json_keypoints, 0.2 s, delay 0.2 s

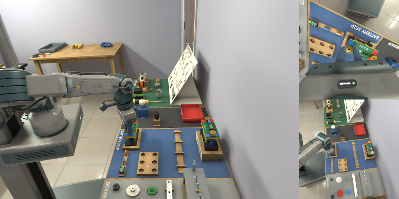R 428 -139 94, 1 1 -100, -28 96 0, 24. Base. Camera 439 -854 623, 11 87 -48, 99 -16 -6
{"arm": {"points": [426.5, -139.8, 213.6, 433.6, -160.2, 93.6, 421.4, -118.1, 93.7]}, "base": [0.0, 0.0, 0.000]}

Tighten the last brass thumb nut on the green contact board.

{"arm": {"points": [426.2, -139.1, 213.5, 418.5, -152.3, 93.4, 435.7, -124.6, 93.6]}}
